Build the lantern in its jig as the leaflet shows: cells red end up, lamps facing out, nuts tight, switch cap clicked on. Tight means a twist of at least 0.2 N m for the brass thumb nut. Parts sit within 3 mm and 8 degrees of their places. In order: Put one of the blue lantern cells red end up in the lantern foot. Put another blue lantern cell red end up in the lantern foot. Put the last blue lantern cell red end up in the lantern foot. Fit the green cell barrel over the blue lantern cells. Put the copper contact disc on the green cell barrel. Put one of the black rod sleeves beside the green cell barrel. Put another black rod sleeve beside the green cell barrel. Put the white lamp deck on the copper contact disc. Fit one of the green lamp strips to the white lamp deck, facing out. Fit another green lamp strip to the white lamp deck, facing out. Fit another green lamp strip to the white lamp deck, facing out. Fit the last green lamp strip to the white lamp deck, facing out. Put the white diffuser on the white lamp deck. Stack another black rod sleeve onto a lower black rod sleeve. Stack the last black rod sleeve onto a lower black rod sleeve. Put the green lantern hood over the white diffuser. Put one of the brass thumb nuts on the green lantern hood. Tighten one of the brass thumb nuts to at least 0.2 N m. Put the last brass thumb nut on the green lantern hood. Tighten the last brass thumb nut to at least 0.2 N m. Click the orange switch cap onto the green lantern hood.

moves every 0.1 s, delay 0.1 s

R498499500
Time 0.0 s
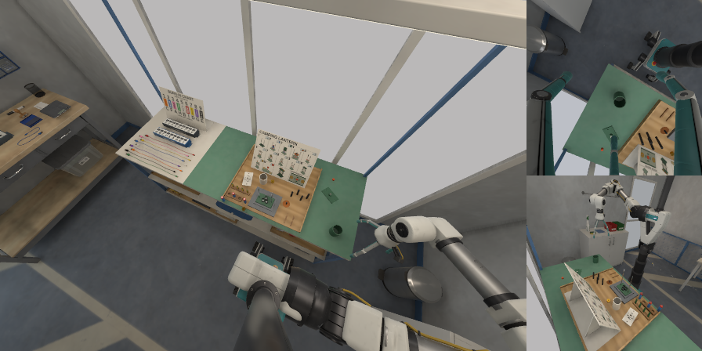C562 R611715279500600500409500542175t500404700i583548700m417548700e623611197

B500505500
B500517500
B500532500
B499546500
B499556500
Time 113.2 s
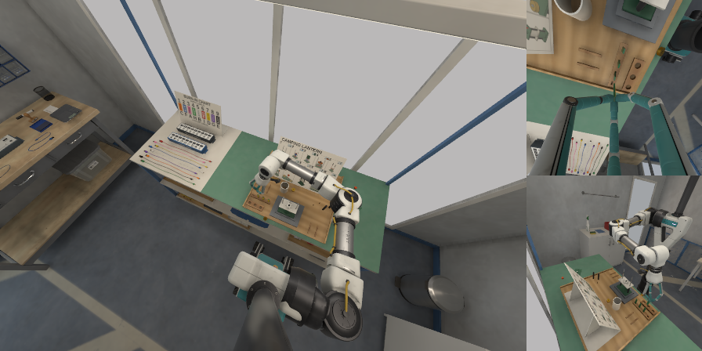C562 R486740358478597505445492417000t500493699i506504699m497502699e579670311

R533457484500476497500t500506498i492493496m507496497
R534458483499476497500
R535460482499475498500i492493497m507497497
R536461482499475498500
R538464481499475498500
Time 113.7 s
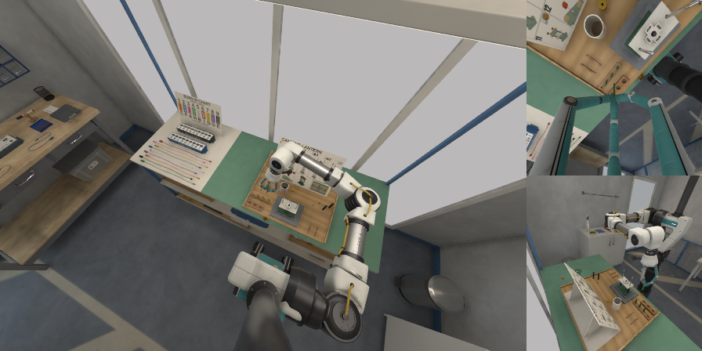C562 R501723351481598497477493403000t500493699i506504699m497502699e590660306

R540466480499476498500
R542471478498476498500
R544478477498476499500
R546490477498476499500
R545504478498476500500
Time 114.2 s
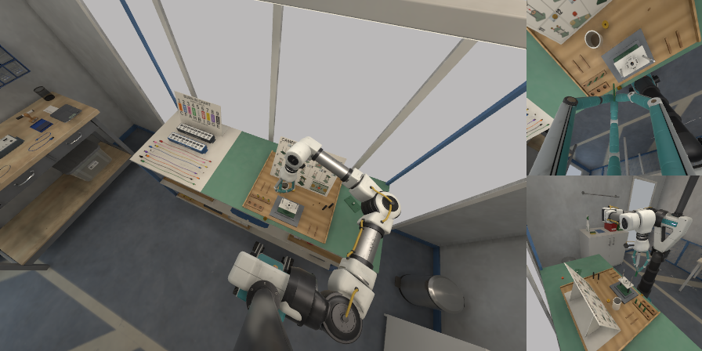C562 R520712342485598490512492401000t500493699i506504699m497502699e602655298

R539522480497476500500
R530536485497476501500
R519546490497476501500i491492495
R511549494498477501500
R504544496498480500500
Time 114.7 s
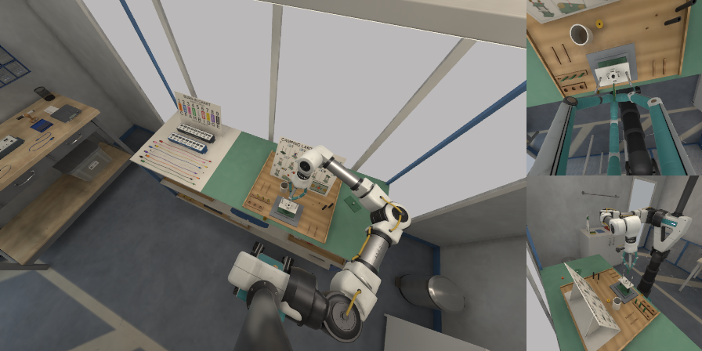C562 R532726335488598482545489411000t500493699i506503699m497502699e608664292

R501536498499485500500
R499525499499490500500t500508497i491492496m507496497
R499518500
hold
R499504499501499500500i490492495
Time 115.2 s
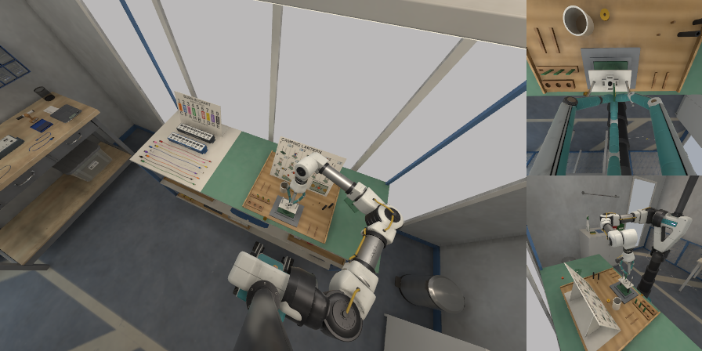C562 R533737335491597479558488419000t500493699i506504699m497502699e607669292

Ri490491495m508495496
hold
Rt500509497
R498499500i489491495
R500500499
R503501497500498500500
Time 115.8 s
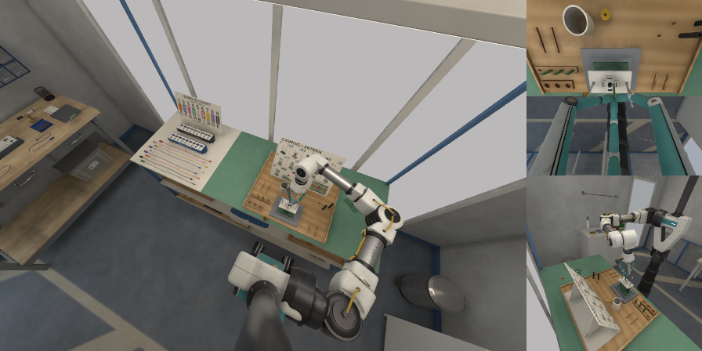C562 R533738335491598480558489420000t500493699i506503699m497501698e607669292

R504502496
R503501497500498500500
R501501498
hold
R499501499
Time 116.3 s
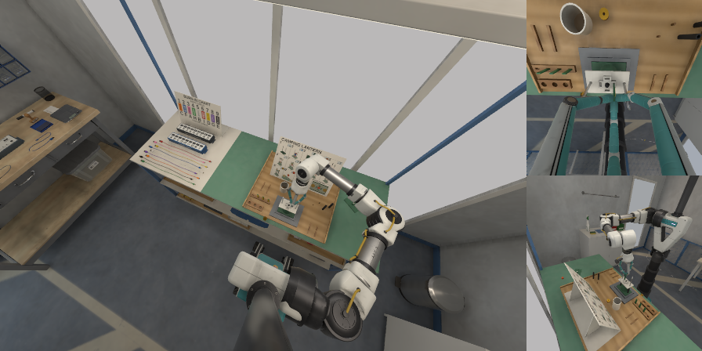C562 R535738334491598480560489421000t500493699i506503699m497501698e609670291

R498502500
R498503500m507496497
R498503500
R499503499
hold
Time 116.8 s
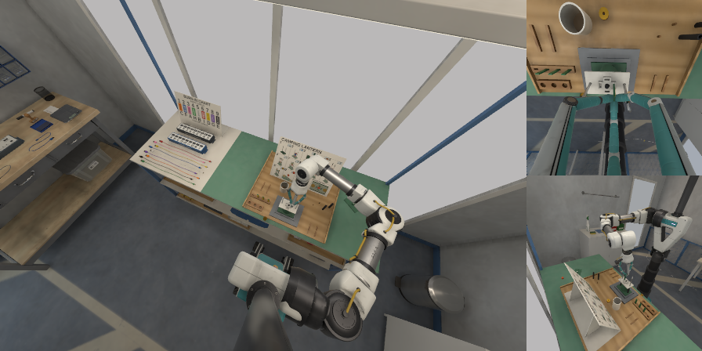C562 R535740334491598480560489421000t500493699i506503699m497501698e608670291

hold
hold
R497502499
R496503499
R496503499
Rt500507498i491493496m505497498
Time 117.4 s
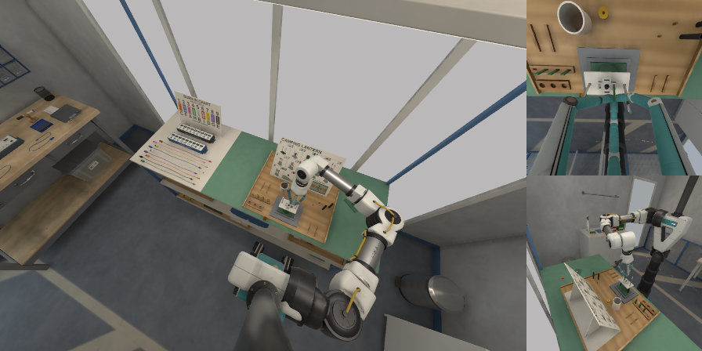C562 R534741334491598480560489421000t500493699i506503699m497501699e608671291

Rt500502499i497497499m502499499
Rt500499500i501500500m499500500
Rt500499500i501500500m499501500
Rt500498500i502501500m499501500
Rt500498500i502501500m498501500
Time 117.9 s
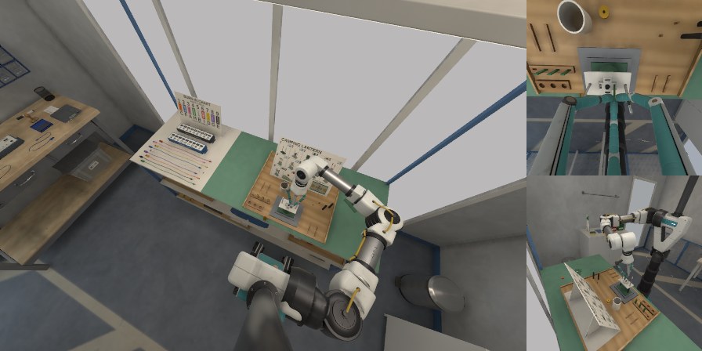C562 R534741334491598480560489421003t500491699i508505699m495502699e608671291

Rt500497500i503502500m497501500
Ri502501500m495503500
Ri502501500
Rt500499500m497503500
R498498499
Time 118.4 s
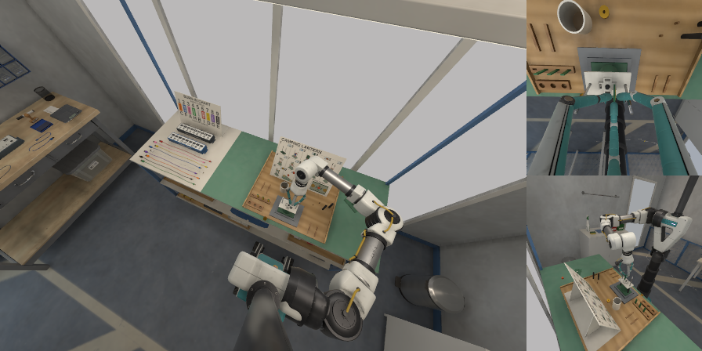C562 R534741334491598480560489421012t500488699i511506699m490506699e608671291

R498492499
R498483499500499500500t500499501m499500501
R497469500501493500500
R493459503501485500500t500498500i502501500m498501500
R479456510503473499500t500498500m498501500
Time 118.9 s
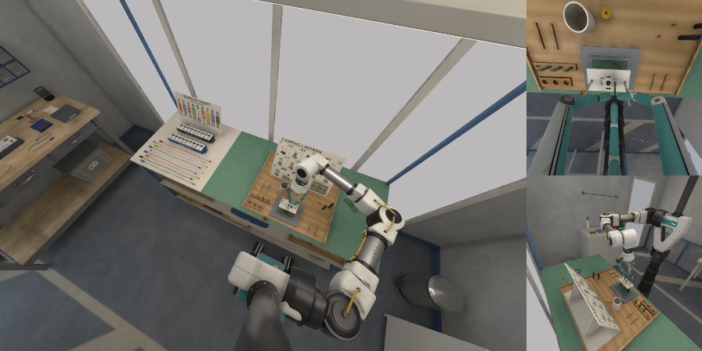C562 R534733334492598480565490425014t500486700i511507699m488507700e607667293

R463462517503464499500
R449481524503457498500
R443501527502454498500
R444522527501453497500
R449536524500453498500
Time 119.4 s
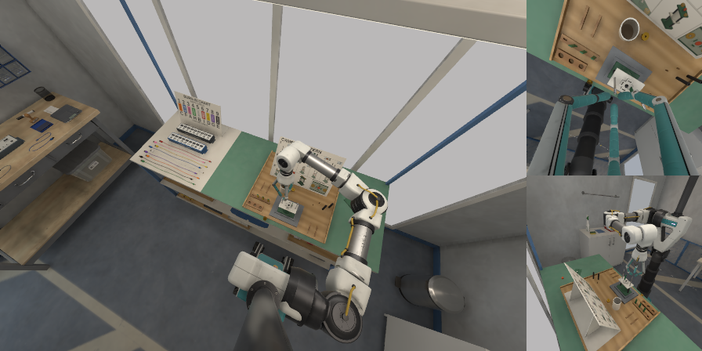C562 R516727343506598482596490474018t500485700i513507699m487507700e586660308

R457548520498454497500
R465555516497454498500
R475557511497456497500
R482555507496460498500
R489546503497467498500
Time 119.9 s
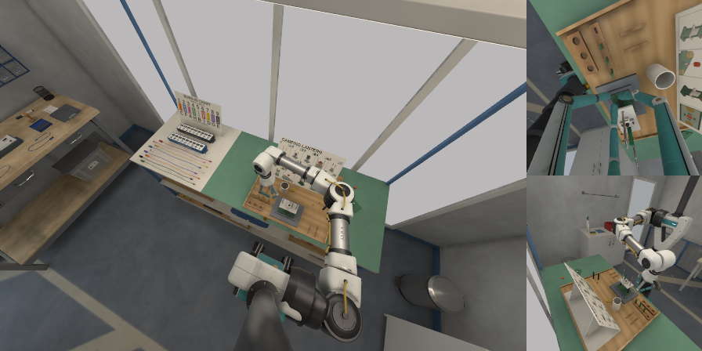C562 R505749350520597486592486537018t500485700i513507699m487507700e566667315

R493536501497475498500
R497524500498485499500
R498517499499492499500
R499509499
hold
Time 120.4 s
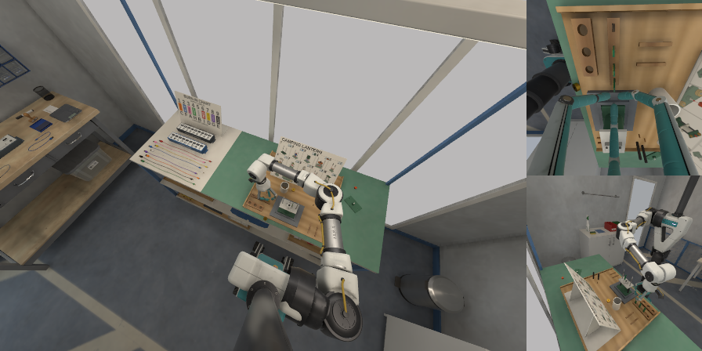C562 R503760351525596488580486558018t500485700i513507699m487507700e560672316

hold
hold
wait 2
R499504500501499501500
R499510500
R499514500
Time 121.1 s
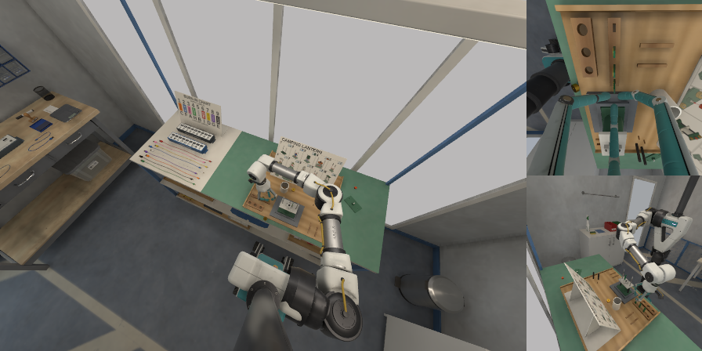C562 R503762351525596489580486559018t500485700i513507699m487507700e561673316

R499515500
R499512499
R499509499
R499505499
Rt500503500i498499500m503499500
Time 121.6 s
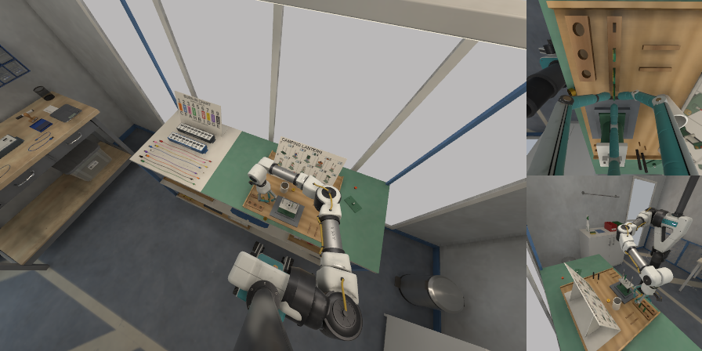C562 R503767351525596489580486559018t500485700i513507699m487507700e560675315

Rt500505500i496498500m505498500
Rt500506500
Rt500505500i496498500m504497500
Rt500505500i496498500m504497500
Rt500505500i496498500m504497500
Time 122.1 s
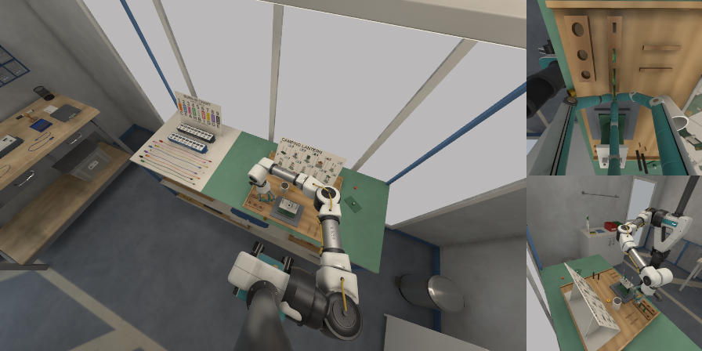C562 R503767351525596489580486559004t500492700i508505699m493504700e560675315

Rt500501500i501500500m505497500
Rt500503498i497497498m504498498
Rt500507497i491493496m508495496
Rt500509497i489493496m508496496
Rm507496497
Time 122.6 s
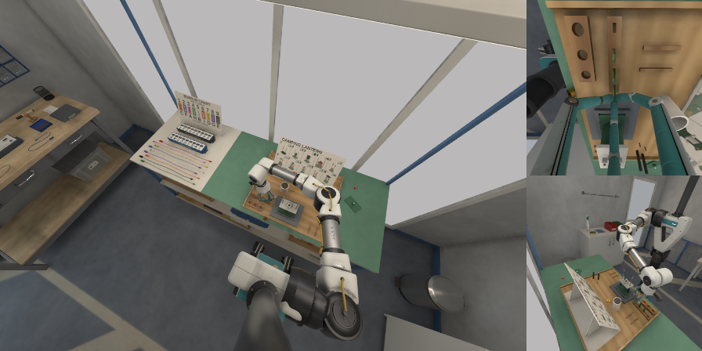C562 R503767351525596489580486559000t500494699i507505699m496502699e560675315

R499493499
R499484499t500507497i490493496
R499472500
R500462499500502500500
R503450498502512501500
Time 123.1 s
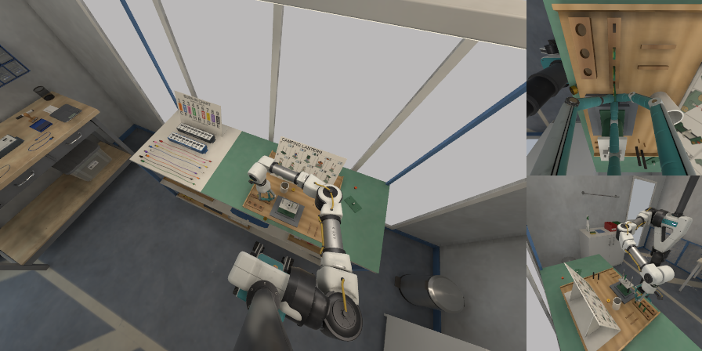C562 R503758351524596489581486558000t500495699i507505699m496502699e561672316

R507442496504523502500
R513436494505532503500
R517435491504536503500
R522436489503538503500
R524438487503538502500t500508497i488491495m509495496e540465487
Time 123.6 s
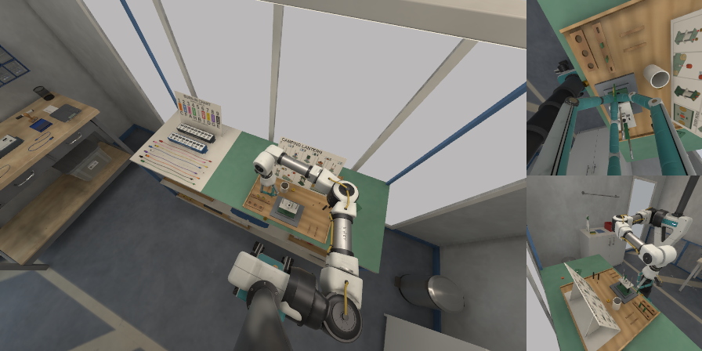C562 R508735348515598487597488520000t500495699i507505699m496502699e574661314

R528440486502538502500t500509497i487490494m510494495
R531444483501538502500t500510497m511494495
R538456480500538502500t500509497i488491494m509495496e549479474
R542473478499538502500t500508497i489492495m508496497
R538503480498538501500t500509496i488491494m509495496
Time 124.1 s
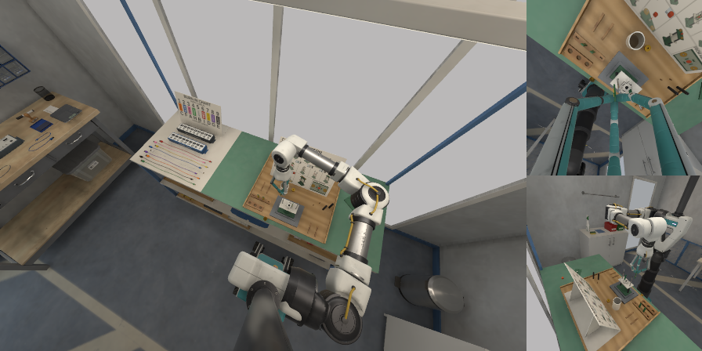C562 R522714341503599484593491465000t500495699i507505699m497502699e594649304

R528531484497538501500t500510496i487490493m511495495
R516549490496535501500t500506498i491492496m506497498
R508552495496531500500
R503543498496525500500
R501533499497519500500m506497497
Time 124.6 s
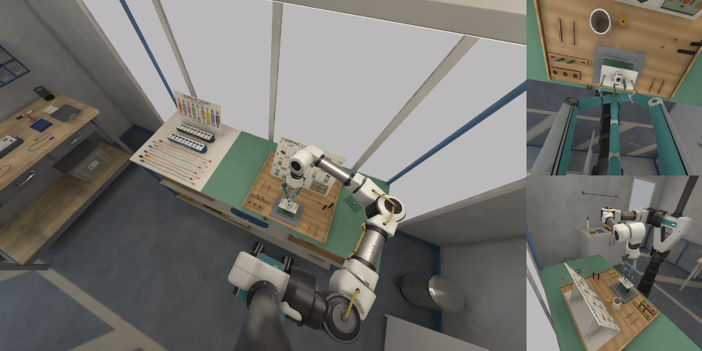C562 R528730337493598480566490426000t500494699i507505699m496502699e603659297

R499523499499512500500
R498516500
hold
hold
R499500499
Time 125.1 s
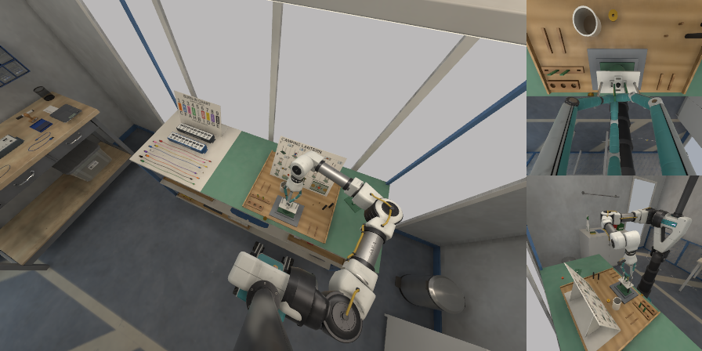C562 R528737337491598480558489419000t500494699i507505699m496502699e604663296

hold
Rt501507497i490492495m505497498
hold
R497500500
R494501501500498499500
R492502502
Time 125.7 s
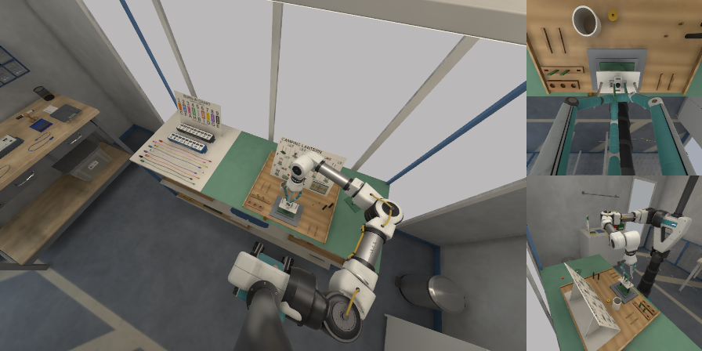C562 R529737337491598480558489420000t500494699i507504699m496502699e604663296

R494501501501498499500
R496501501t501507498i489491495
R499501499
R499501499t501508498m506497498
R499502499t501508497
